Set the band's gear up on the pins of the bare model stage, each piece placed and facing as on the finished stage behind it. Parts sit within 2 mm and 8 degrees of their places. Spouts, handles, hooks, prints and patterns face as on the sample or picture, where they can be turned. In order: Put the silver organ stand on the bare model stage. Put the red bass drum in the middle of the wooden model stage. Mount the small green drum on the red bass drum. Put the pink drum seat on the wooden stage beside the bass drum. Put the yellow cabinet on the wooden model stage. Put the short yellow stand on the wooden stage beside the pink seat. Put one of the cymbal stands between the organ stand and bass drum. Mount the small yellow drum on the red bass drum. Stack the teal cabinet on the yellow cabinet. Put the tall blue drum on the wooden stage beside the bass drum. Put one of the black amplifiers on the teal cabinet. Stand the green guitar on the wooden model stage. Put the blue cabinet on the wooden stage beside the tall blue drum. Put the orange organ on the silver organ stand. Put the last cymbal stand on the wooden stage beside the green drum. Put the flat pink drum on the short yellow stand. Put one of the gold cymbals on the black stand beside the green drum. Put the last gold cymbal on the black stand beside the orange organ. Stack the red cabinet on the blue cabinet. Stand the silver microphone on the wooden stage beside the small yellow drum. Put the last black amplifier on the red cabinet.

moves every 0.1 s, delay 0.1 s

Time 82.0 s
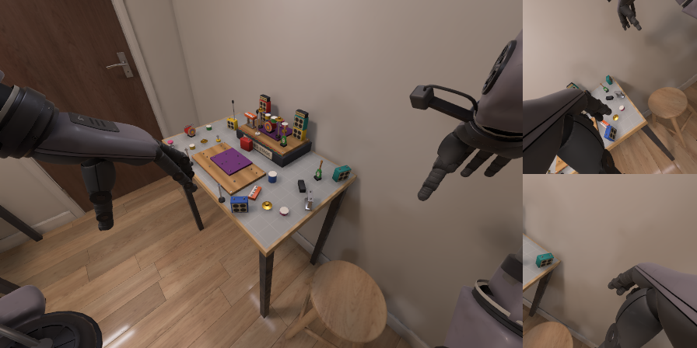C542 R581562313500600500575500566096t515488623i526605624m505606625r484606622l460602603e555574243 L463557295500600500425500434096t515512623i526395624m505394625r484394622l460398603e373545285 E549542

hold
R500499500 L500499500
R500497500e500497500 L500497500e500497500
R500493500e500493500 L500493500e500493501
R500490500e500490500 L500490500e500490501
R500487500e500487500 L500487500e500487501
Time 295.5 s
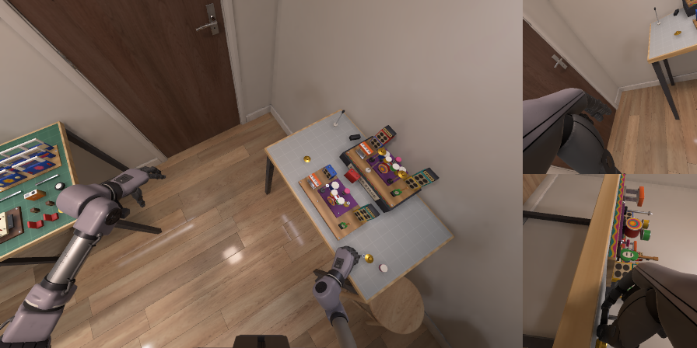C568 R596723245588546510500480598009t515529624i522561625m505545563r488543555l472540551e560642165 L401668302500600500462500408096t515512623i526395624m505394625r484394622l460398603e376621200 E500569

Rt504512497i499488496
Rt502506499i500494498
Rt500499500i500500499
Ri500501500
hold
Rt501499500
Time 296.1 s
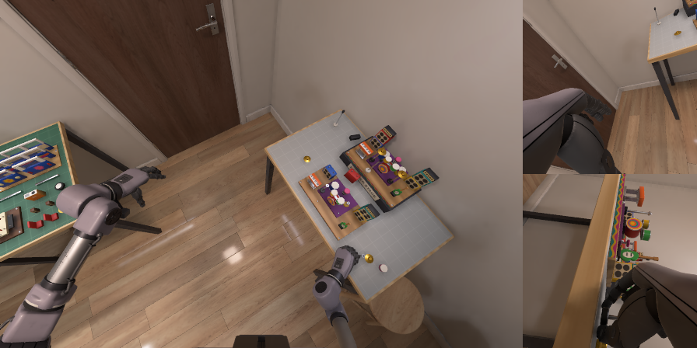C568 R596723245588547510500480598011t514528624i522563625m505545563r488543555l472540551e560642165 L401668302500600500462500408096t515512623i526395624m505394625r484394622l460398603e376621200 E500569

Rt501498500i500501500
Rt501494500i501505500m500500501r500499501l500500501
Rt501489500i501510499m500499505r500499505l500499504
Rt502487500i501508500m500498507r500498508l500499504
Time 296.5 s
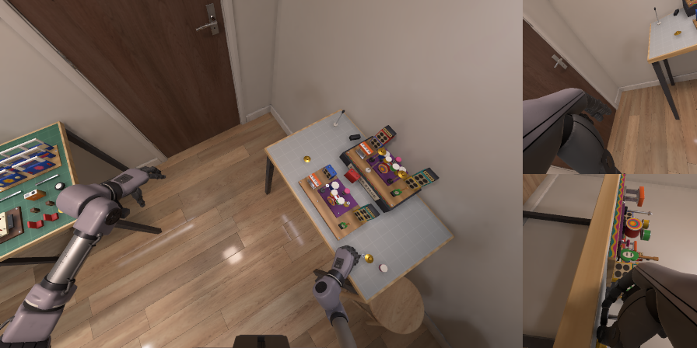C568 R596723245588547510500480598013t514527624i522565626m505545563r488543555l472540551e560642165 L401668302500600500462500408096t515512623i526395624m505394625r484394622l460398603e376621200 E500569

Rt502489500m500499507r500498507l500499504
Rt503491501m500500506r500499505l500499504
R499501499l500499503
Rt504494501r500500502l500499502
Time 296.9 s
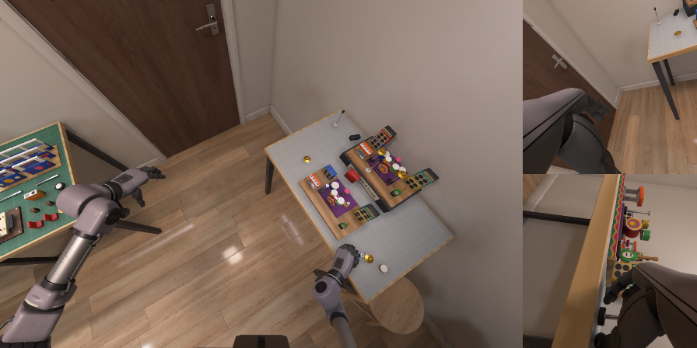C568 R596722245588546510500480598026t513518623i523573625m505543572r489540564l473539557e560642165 L401668302500600500462500408096t515512623i526395624m505394625r484394622l460398603e376621200 E500569

R500501498500500500500t505496501l500499501
R500500498
Rt505497501l500500501
R500500499
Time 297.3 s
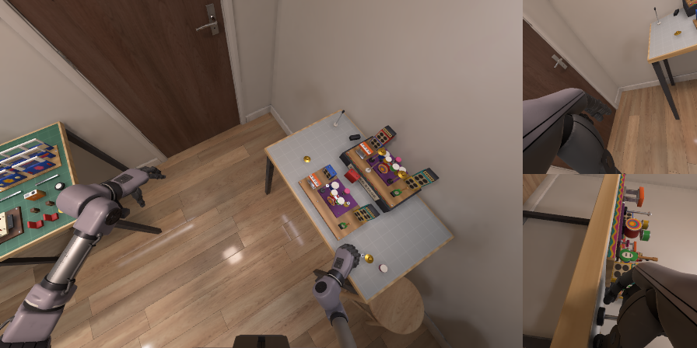C568 R596722245588546510499480598027t514517624i523573625m505543574r489540566l473538559e560641165 L401668302500600500462500408096t515512623i526395624m505394625r484394622l460398603e376621200 E500569

Rt504497501
R499499499t504498500
R498498499
R496495499t503499500
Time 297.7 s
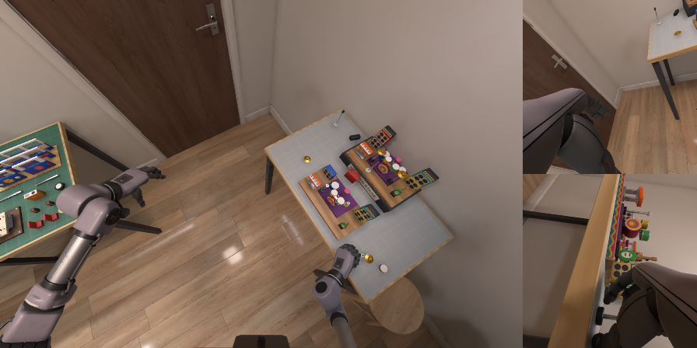C568 R596722245588546510499480598027t516516625i523573625m505543574r489540566l473538560e560641165 L401668302500600500462500408096t515512623i526395624m505394625r484394622l460398603e376621200 E500569

R494491499
R492485498t498503500
R488478498t497504500
R486470498
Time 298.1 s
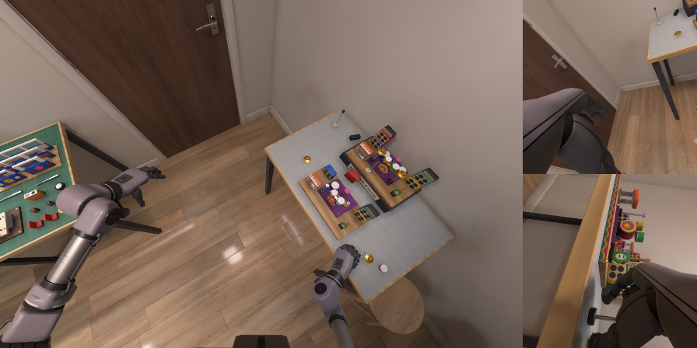C568 R594718245588546510500480598028t518516625i523573625m505543574r489540566l473538560e558640161 L401668302500600500462500408096t515512623i526395624m505394625r484394622l460398603e376621200 E500569

R486463499
R488459499t499501500
R490460499
R493470499
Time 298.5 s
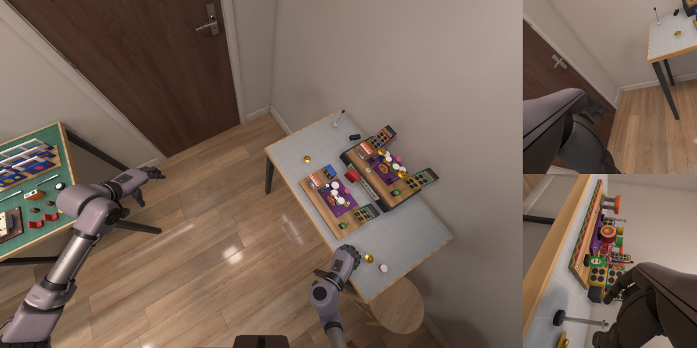C568 R588703244588547510500480598024t515519625i523573625m505543574r489540566l473538560e552634153 L401668302500600500462500408096t515512623i526395624m505394625r484394622l460398603e376621200 E500569

R497486500
hold
hold
hold
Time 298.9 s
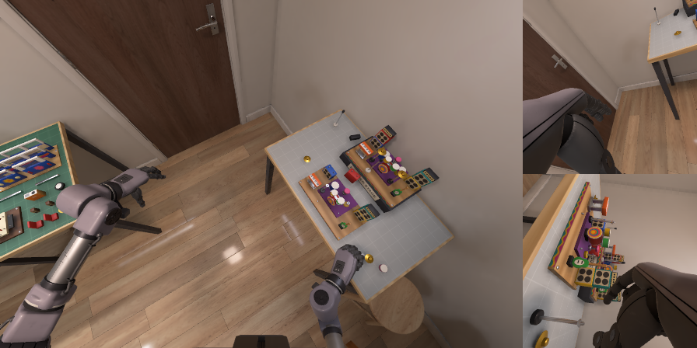C568 R586695244588547510500480598024t515519625i523573625m505543574r489540566l473538560e549630149 L401668302500600500462500408096t515512623i526395624m505394625r484394622l460398603e376621200 E500569

hold
hold
Rt500496501i501506502m500500506
Rt500486501i501515502m500504523
Rt500476500i502525500m500527543
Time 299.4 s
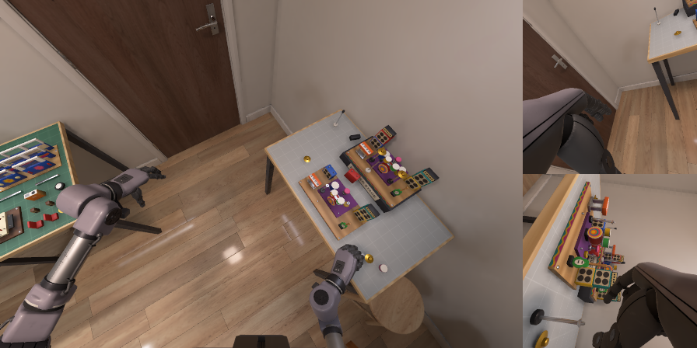C568 R586695244588546510500480598029t515517625i523578627m505543578r489540566l473538560e549631149 L401668302500600500462500408096t515512623i526395624m505394625r484394622l460398603e376621200 E500569

Rt500475498i502524497m500551543
Rt500483497m500556524
Ri501506498m500532505
Rm500515499
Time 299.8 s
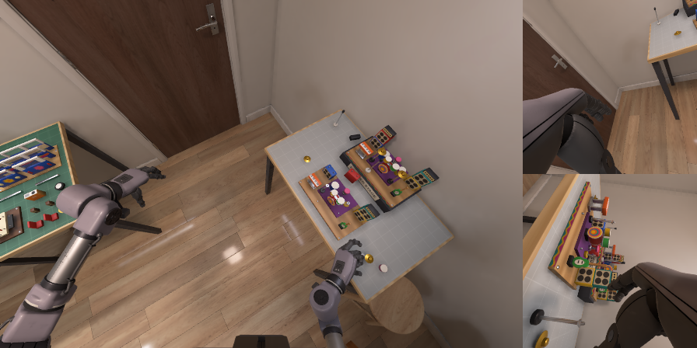C568 R586695244588546510500480598095t515490624i526603625m505598626r489540566l473538560e549631149 L401668302500600500462500408096t515512623i526395624m505394625r484394622l460398603e376621200 E500569

hold
R501500500500501502500t500501500i500498500m500497500
R503500501499505509500t500505501i499495500m500491500
R507499502499510517500t500508501i499493500m500489500
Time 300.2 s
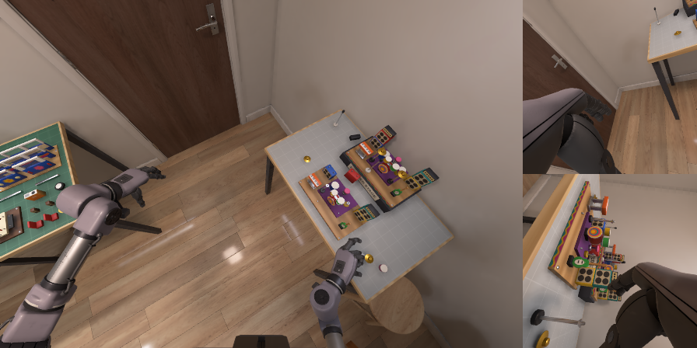C568 R586695244587549509502480598096t515489623i525601626m505602625r489540566l473538560e549631149 L401668302500600500462500408096t515512623i526395624m505394625r484394622l460398603e376621200 E500569

R510498503499513523500t500510501i499492499m500489500
R512498503500514527500t500510500i499491499m500489500
R513499503502515529500t500510500i499490500m500489500
R513500503504516528500t500510500i499490500m500490500
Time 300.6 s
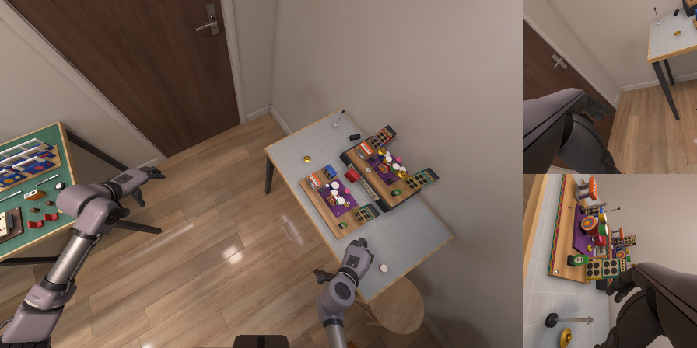C568 R590696244565576494526485595072t515502624i524590625m505587625r489540566l473538560e548631149 L401668302500600500462500408096t515512623i526395624m505394625r484394622l460398603e376621200 E500569

R513500502505516528500t500511500i499490500m500490500
R513500502506515528500t500511500i499490500m500495500
R513501501508515526500t500511500i500495500m500495500
R512502500509515524500t500503500i500495500m500496500
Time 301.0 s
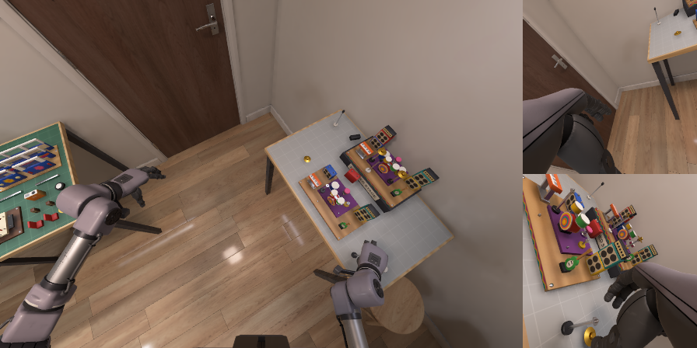C568 R594697245527596492551493586047t515515624i523577625m505577625r489540566l473538560e559631150 L401668302500600500462500408096t515512623i526395624m505394625r484394622l460398603e376621200 E500569

R510501500507512519500t500503500
R508500500506508514500i500498500
R503501500503504507500t501507499i500497500m500497499r500500498l500500498
Rt500502500i500499500m500499500r500499500l500499500
